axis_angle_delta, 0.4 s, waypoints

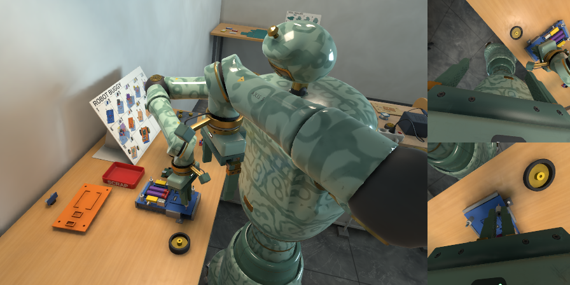R 340 -76 88, -7 8 -99, 75 66 0, 11. L 333 103 350, 0 0 -100, 0 -100 0, 110. Base. Camera 526 478 728, -35 -74 -57, -93 37 9

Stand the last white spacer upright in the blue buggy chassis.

right position: -0.1 0.1 -1.1; rotation: -0.72 -0.69 0.00 4.9; gripper: 0.0
left position: 0.0 0.0 0.0
base: 0.0 0.0 0.0
